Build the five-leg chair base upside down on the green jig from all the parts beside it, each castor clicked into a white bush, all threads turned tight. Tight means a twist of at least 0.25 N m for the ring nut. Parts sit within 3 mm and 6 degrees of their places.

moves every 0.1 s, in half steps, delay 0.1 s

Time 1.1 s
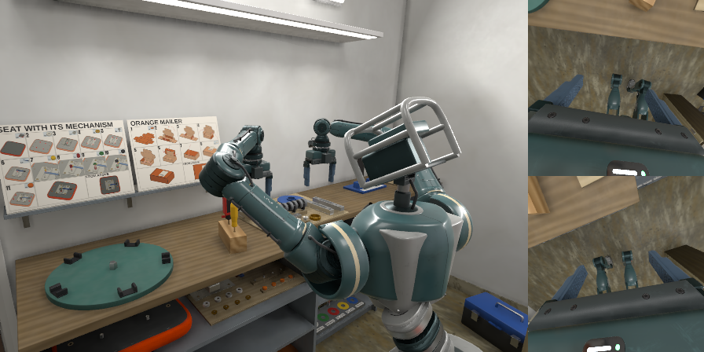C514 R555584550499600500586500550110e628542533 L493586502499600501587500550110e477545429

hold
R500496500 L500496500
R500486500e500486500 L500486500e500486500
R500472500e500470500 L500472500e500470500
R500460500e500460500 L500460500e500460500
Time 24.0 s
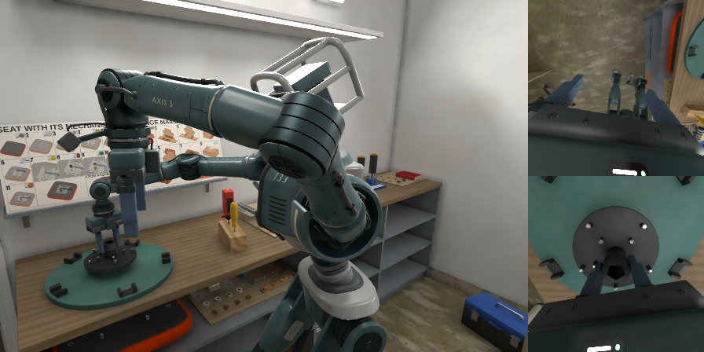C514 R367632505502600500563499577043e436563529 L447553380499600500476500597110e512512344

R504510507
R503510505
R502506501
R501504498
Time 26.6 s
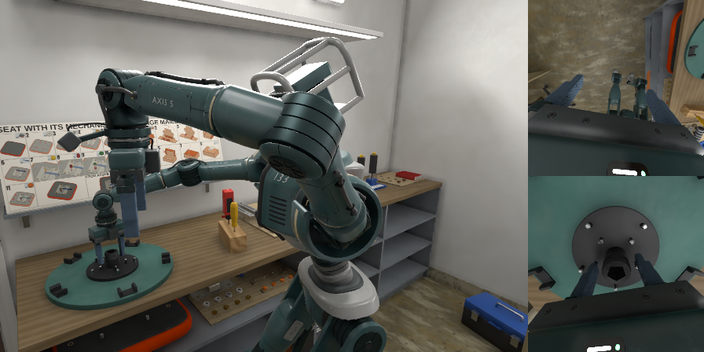C514 R368642506502600499563500577065e436568528 L447553379499600500476500597110e512512344

R500470500
R502452501
R508442500
R534446496501502502500e515454552 Le502500501
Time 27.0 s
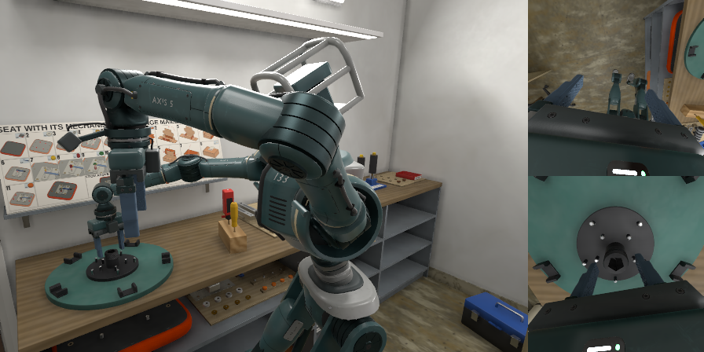C514 R368634506501600499563500577065e437565530 L447553379499600500476500597110e512512344

R562456493503504503500
R585472491503506503500
R596486490505506505500
R600492489505506505500
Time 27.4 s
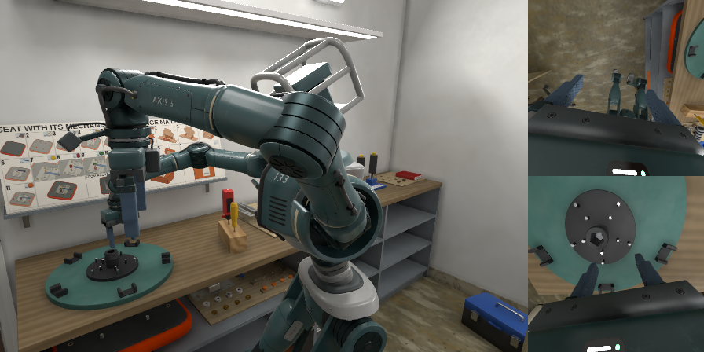C514 R386626504498600503566500575065e445555549 L447553380499600500476500597110e512512345

R599492487503506505500e534482550
R601492487503506503500
R601490487505506503500
R596492488505506503500
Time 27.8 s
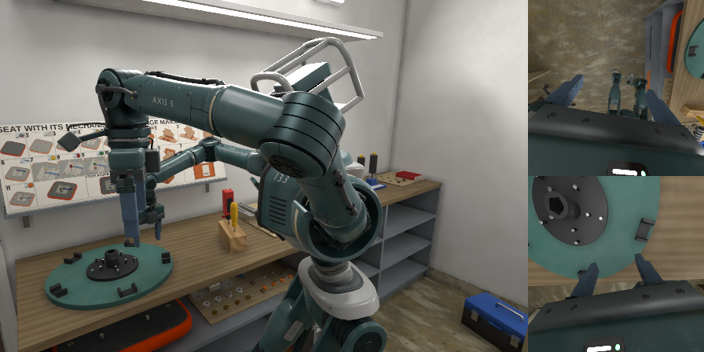C514 R405624501494600505569500572065e450553557 L447553379499600500476500597110e512512345

R589492490503506503500
R566494492503506503500
R540498496
R519500497
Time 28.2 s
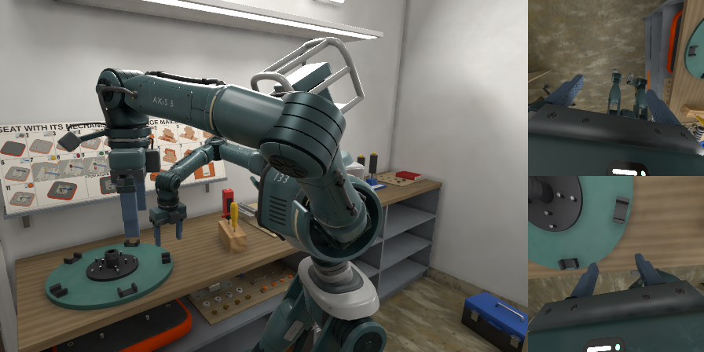C514 R422622499491599509572500569065e455552563 L447553380499600500476500597110e512512345

hold
hold
R500500500
B499500500
B496498500
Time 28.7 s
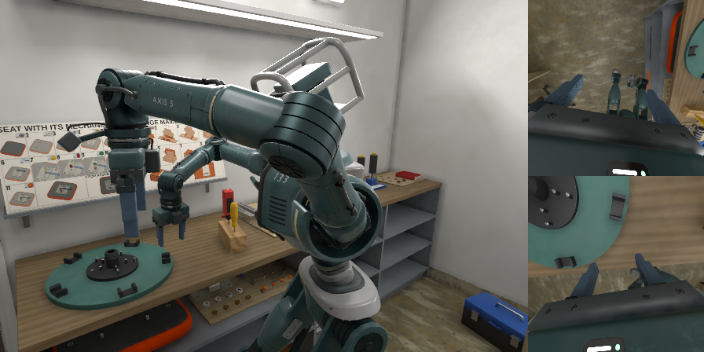C514 R423622499492599509572500569065e455553563 L447553379499600500476500597110e512512345

B489495500
B480492500
B472489501
B464486501
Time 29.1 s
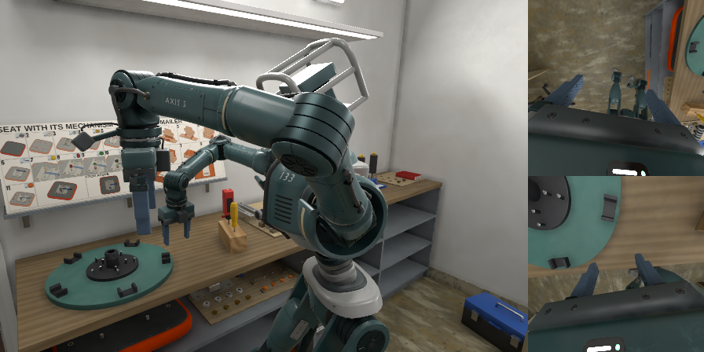C514 R429622503492599509572500569065e460553566 L452553383500600500476500597110e516512348

B458483501
B452481501
B447479501
B443477501
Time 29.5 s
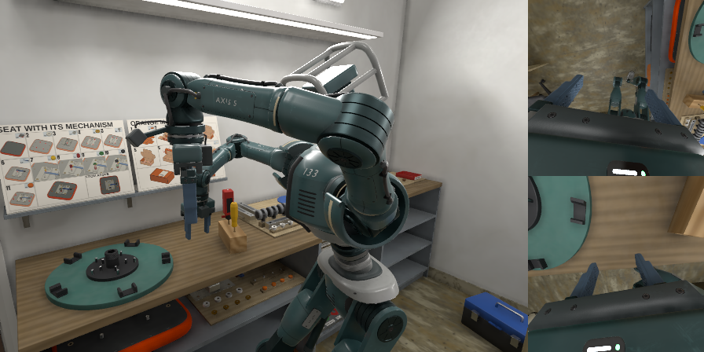C514 R445622515492599509572500570065e475553577 L469553395500600500475500597110e532512359

B440476501
B438475501
B437475501
B437475501
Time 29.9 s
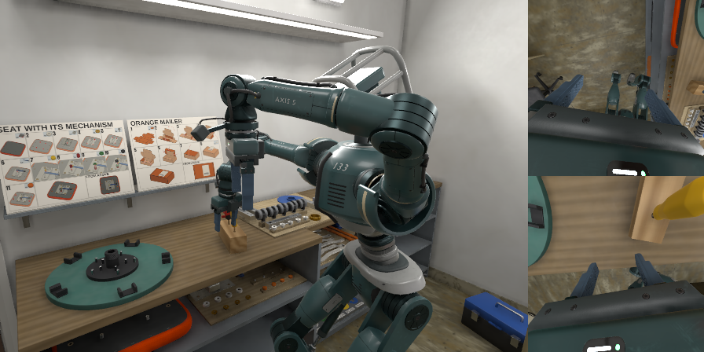C514 R469622532492599509572500570065e498553594 L493553413499600500475500597110e556512376

B437475501
B441476501
B444478501
B448479501
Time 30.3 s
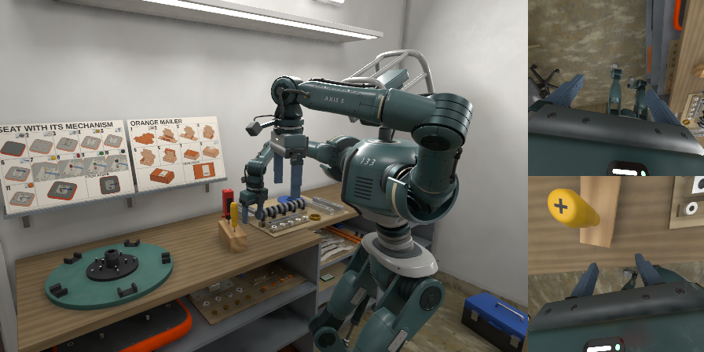C514 R493622549492599509571500570065e521553611 L517553430499600499475500597110e580512394

B452481501
B458483501
B465486501
B472489501
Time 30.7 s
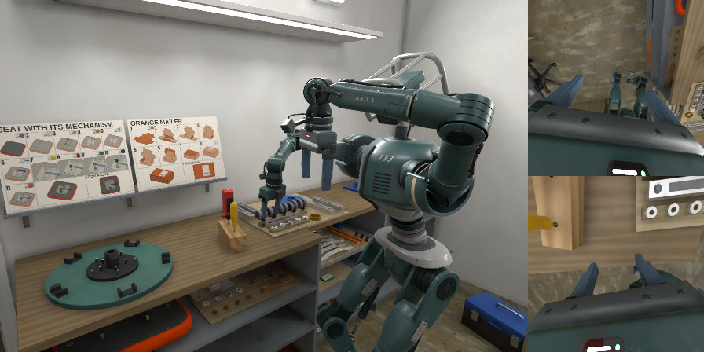C514 R510622562491599508571500570065e539553625 L535553443499600499474500597110e599512407

B480492500
B488495500
hold
hold
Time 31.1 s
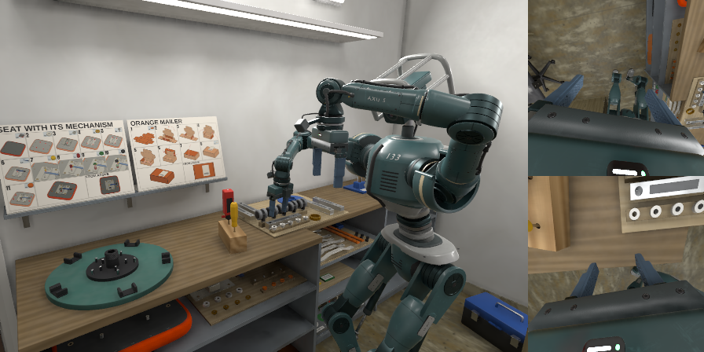C514 R517622567492599508571500570065e547553631 L542553448499600499474500597110e607512413

hold
hold
hold
R498506516501502502472
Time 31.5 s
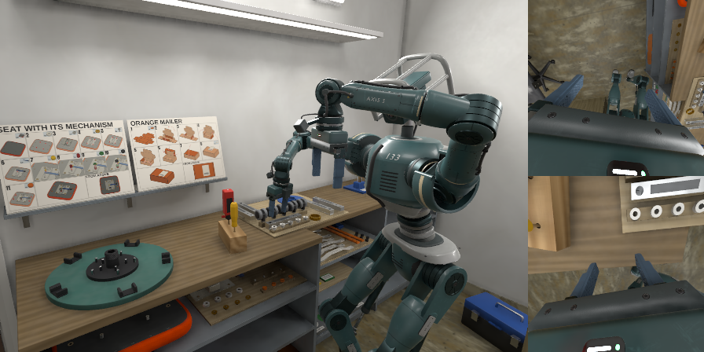C514 R516622567492599509571500570065e547553631 L541553447499600500474500597110e607512413

R495516536505506503500
R492528564509510506500
R490538586510512511500
R490548593510512511500
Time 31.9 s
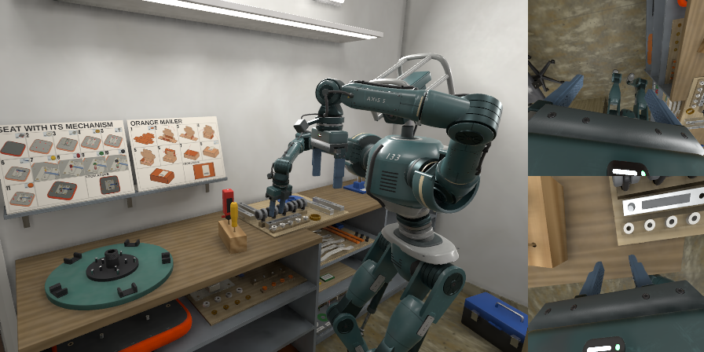C514 R515627577488598514575500566040e551555635 L541553447499600500474500597110e607512413

R491552580510510509500
R494548548507508504500
R497540518
R499522504
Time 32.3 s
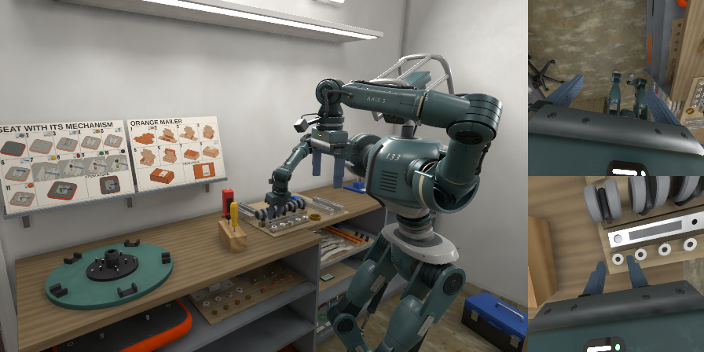C514 R513638591485597520579500561037e558559641 L542553448499600500474500597110e607512413

hold
hold
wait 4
R498500499
hold
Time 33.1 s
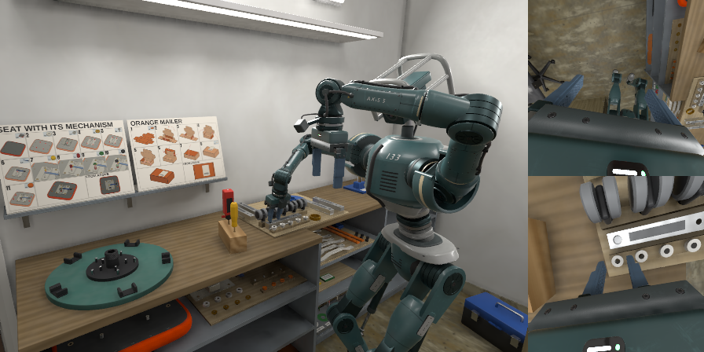C514 R513639592485597520579500561037e558560641 L542553447499600500474500597110e607512413

hold
hold
R500518500e494500492
R499536502501500502500e488502491
R498540501
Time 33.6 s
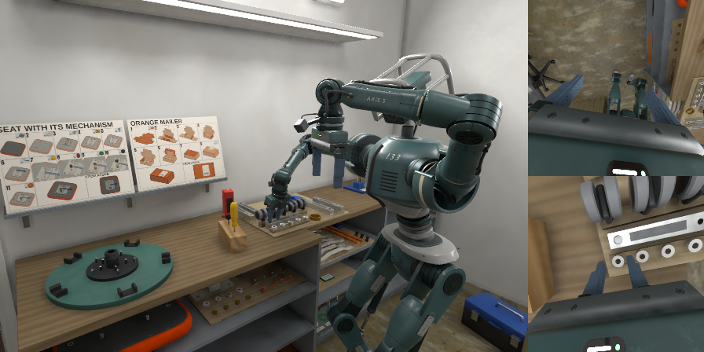C514 R513641592485597520579500561037e557560640 L542553447499600500474500597110e607512413

R500536500
R500522500
hold
hold
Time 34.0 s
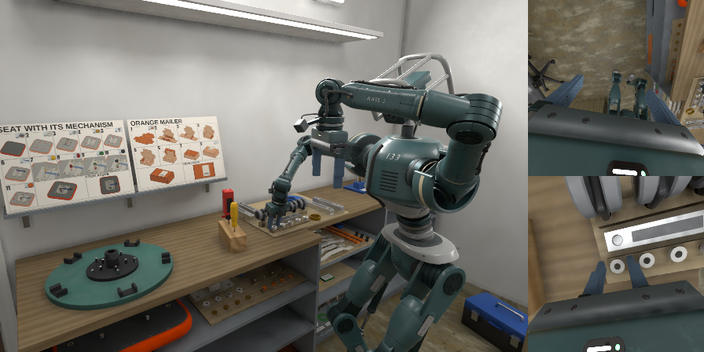C514 R513648592484596521579500561037e555561639 L541553447499600500474500597110e607512413

hold
R500500500500500500462
hold
hold
hold
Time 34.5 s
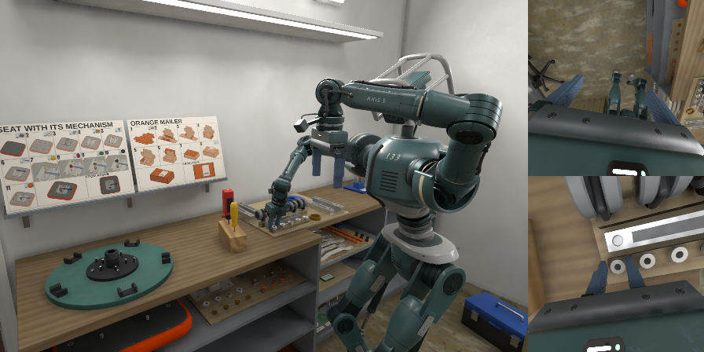C514 R513648592484596521579500561027e555561639 L542553447499600500474500597110e607512413

hold
hold
R499492498
R499476498
R498458499
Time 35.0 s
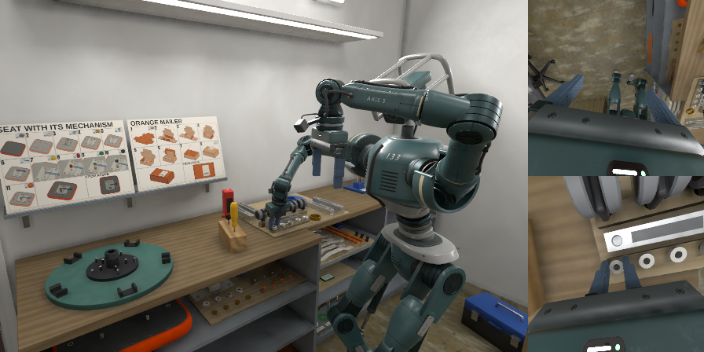C514 R513648592484596521579500561024e555561639 L542553447499600500474500597110e607512413

R498444501
R496436507
R492432516
R484438531502500501500
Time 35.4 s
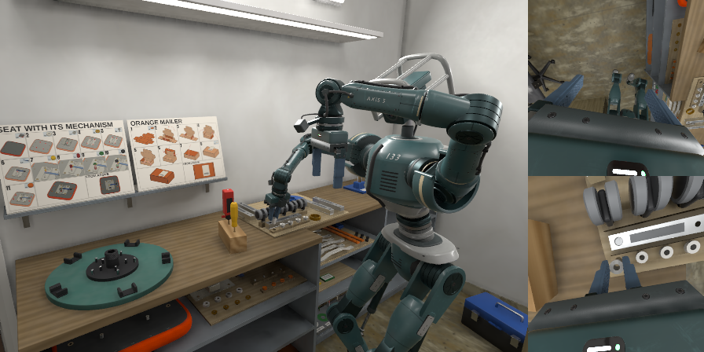C514 R512636592484596521579501561024e559559642 L542553447499600500474500597110e607512413

R471446548504500501500
R462460567503500503500
R454480581505500503500
R450498588505500503500
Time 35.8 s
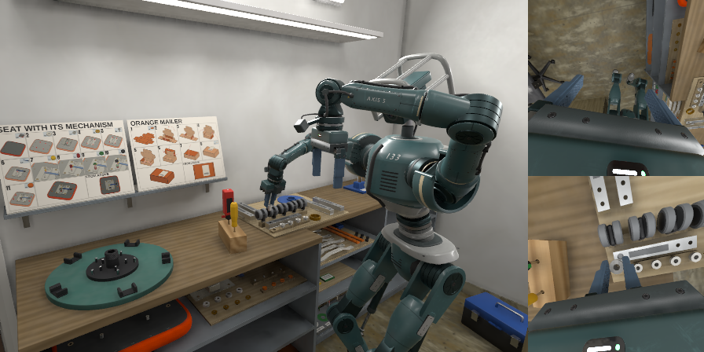C514 R506624602483596522579500561024e565558646 L542553447499600500474500597110e607512413

R450508590505500503500
R448510590505500505500
R447510592505500505500e502496501 Le502500501
R449512592505500503500
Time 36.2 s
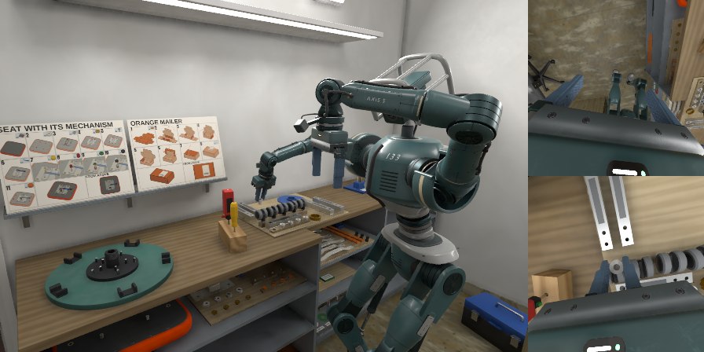C514 R495625622480595525579500561024e569559648 L542553447499600500474500597110e607512413

R447510592505500503500
R447512592505500503500
R447512592507500506500
R447512592507500506500
